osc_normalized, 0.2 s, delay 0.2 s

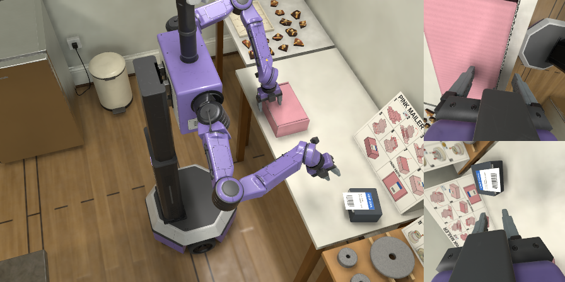R 479 -468 199, 62 -14 -77, -75 16 -64, 35. L 421 16 85, 14 1 -99, -99 0 -14, 85. Base. Camera -203 -1156 1626, 16 56 -82, 96 -29 -1

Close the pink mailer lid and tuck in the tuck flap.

[0.000, 0.000, 0.000, 0.000, 0.000, 0.000, 0.26, 0.000, 0.000, 0.000, 0.000, 0.000, 0.000, -0.81, 0.000, 0.000, 0.000]
